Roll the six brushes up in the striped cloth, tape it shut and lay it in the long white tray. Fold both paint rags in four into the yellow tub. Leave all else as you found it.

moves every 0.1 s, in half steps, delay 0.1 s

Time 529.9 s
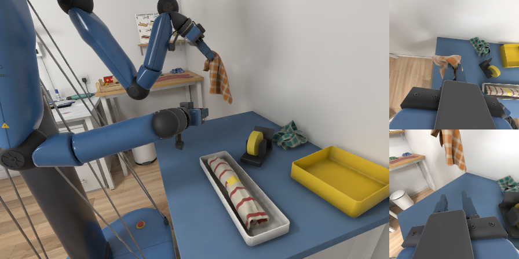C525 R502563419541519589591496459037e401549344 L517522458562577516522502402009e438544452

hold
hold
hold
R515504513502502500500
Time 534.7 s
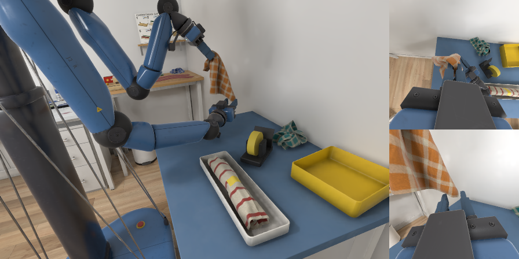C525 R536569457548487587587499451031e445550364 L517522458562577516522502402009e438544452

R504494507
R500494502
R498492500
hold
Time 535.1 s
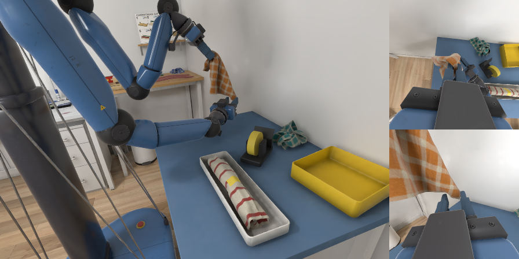C525 R537567459548488587587499451031e446549365 L517522459562577516522502402009e438544452

hold
hold
R500500500500500500469
hold
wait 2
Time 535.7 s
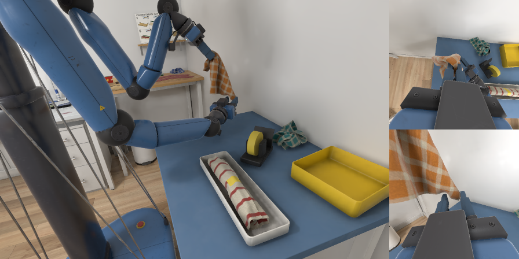C525 R537567459548488587587499451031e446549365 L517522458562577516522502402009e438544452

hold
hold
hold
hold
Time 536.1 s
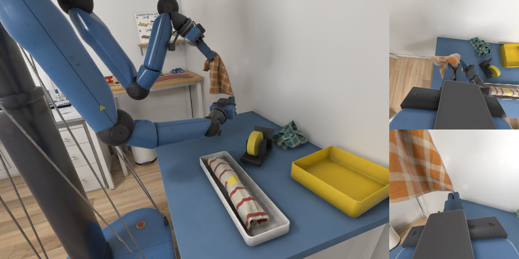C525 R537567459548488587587499451002e446549365 L517522458562577516522502402009e438544452

hold
hold
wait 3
R499496484502498508500 L513502514498500498500
R498494470501494514500 L528502527495500497500
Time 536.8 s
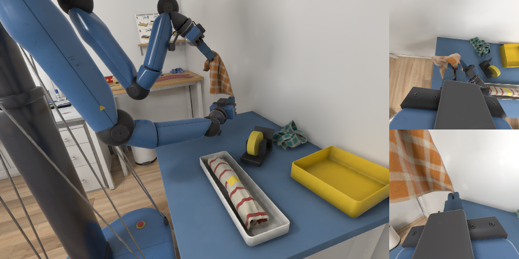C525 R537567459548488587587500451002e446549365 L517522459562577515522502402009e438544452

R497494466501492516500 L531502532493500497500
R498490468501494516500 L531504530491500498500
R496488470499494515500 L530502529491500498500
R496486472501494514500 L528502527493500497500
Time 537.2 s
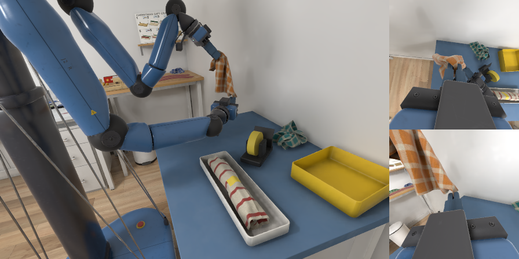C525 R536565451545493589589511456002e443550361 L524523466563577511522496403009e440543457

R497486474501494516500 L527502523493500497500
R498484478501494516500 L528502519493500497500
R498482482501494516500 L529502514493500497500
R497482484500494520500 L529504512493500497500
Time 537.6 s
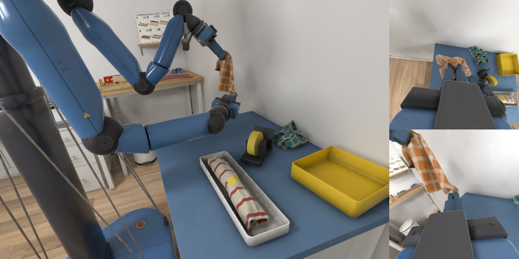C525 R535562446541498591589522460002e440551358 L531523471564576507522490403009e443541460

R497482486501496524500 L527504511494500499500
R495480487500498529500 L528502509493500497500
R496476489500500531500 L528502509491500498500
R496472489500500531500 L528502509491500498500
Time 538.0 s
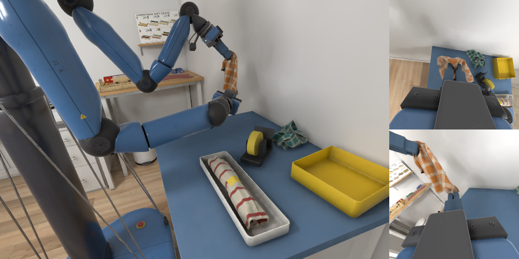C525 R535558443539507592584539462002e439551357 L537524473565576503522485404009e446539462

R496470491500498531500 L528502509493500497500
R498470490500498531500 L528500507493500497500
R498468490500500531500 L526502507493500497500
R496466491498500531500 L526502507493498497500
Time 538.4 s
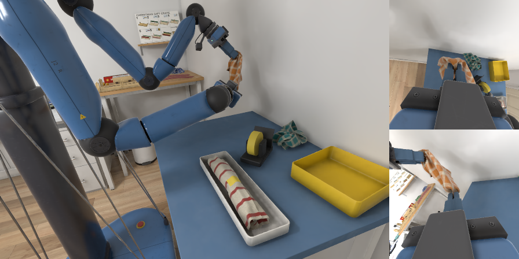C525 R534551440536516592573557462002e439551356 L544525475566575498521479405009e449537465

R494464491498500531500 L524502505491500498500
R496464493500500531500 L521502504491500498500
R497462495500500531500 L519504504494500499500
R497462496500500531500 L519504504493500497500
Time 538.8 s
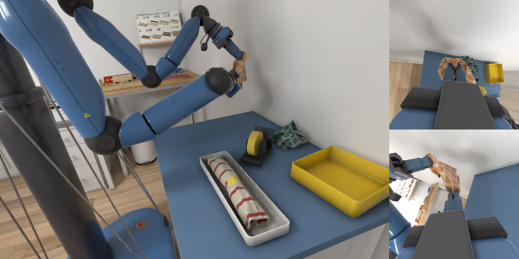C525 R533543438531524592557572462002e442551357 L549526476567574494521472406009e451536466

R498462498500500531500 L517504505493500497500
R498462498498500529500 L513506503493500497500
R498462500495504527500 L510508500493498495500
R500462502493506526500 L512510498495498495500
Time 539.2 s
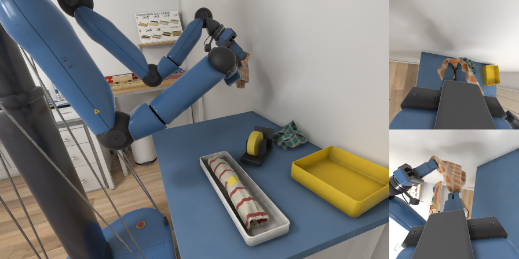C525 R533535438525532591539583460002e449549359 L553527477569572490521467408009e452535468

R503460504491506526500 L512514498495498495500
R505458505491508526500 L511518496494498493500
R508458509491508526500 L511520496494498493500
R508456511491508526500 L511522494495498495500
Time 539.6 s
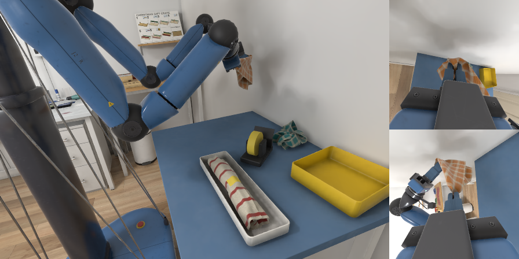C525 R534526439523543587519586453002e457546363 L555531476572568488521462410009e450536468

R508454511491508526500 L511524492495498495500
R511454512491506526500 L508526490494498493500
R511452514491506526500 L506526489494498493500
R511454512493508524500 L506526489495500495500
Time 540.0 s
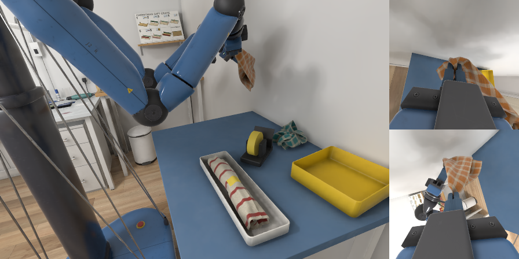C525 R536516442517553583499584446002e470539369 L558537474575564487521458412009e447538466

R506472507495504513500 L503516493
R500490502
R498498500500500500500
hold
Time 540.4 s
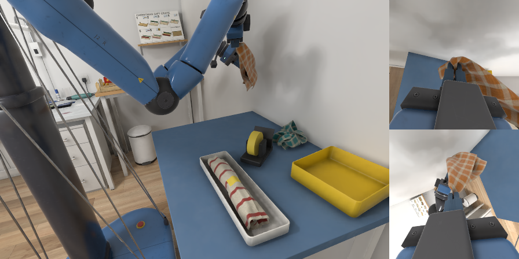C525 R537511443515558581490582443002e477534373 L558540473576563485520456413009e444540466

hold
hold
hold
hold
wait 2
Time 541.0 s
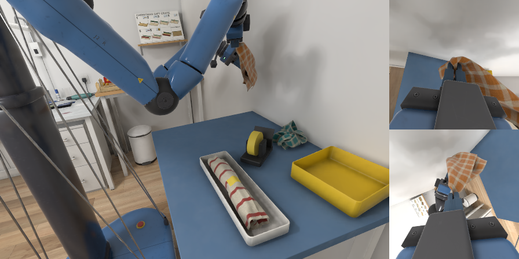C525 R537511443515557581491582443002e477534373 L558539473576563485520456412009e444540466

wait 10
L489488508
L478476515
L471474516
L468480515
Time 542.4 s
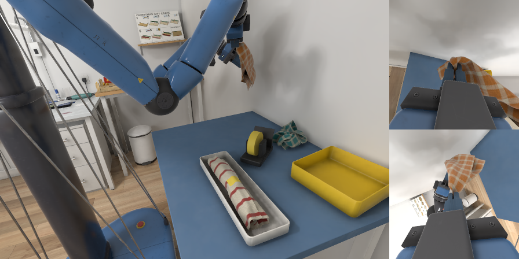C525 R537511443515557581490582443002e477534373 L556537475576563485520456412009e444540466

L466488513502502500500
L463494510505508497500
L459498510511514494500
L455502509517518492500
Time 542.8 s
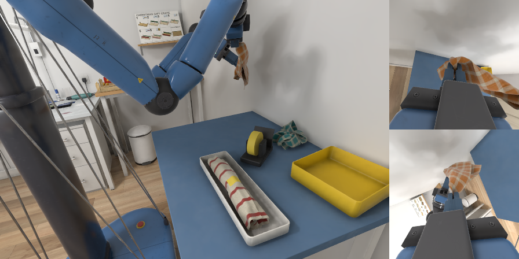C525 R537511443515557581491582443002e477534373 L548534477577562485517457411009e440542467

L451506508519520492500
L448508504519522492500
L447508501519522492500
L448510496517520492500
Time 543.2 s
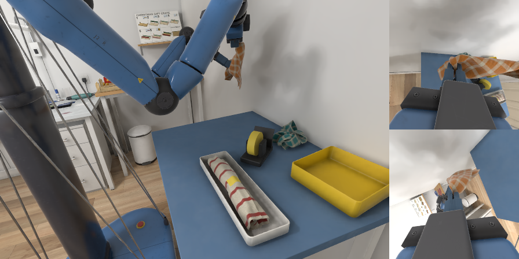C525 R537511443515557581491582443002e477534373 L537535479578560481501470405009e431546467

L452514493517518492500
L455516489514516491500
L456520484512514489500
L458526482512512489500
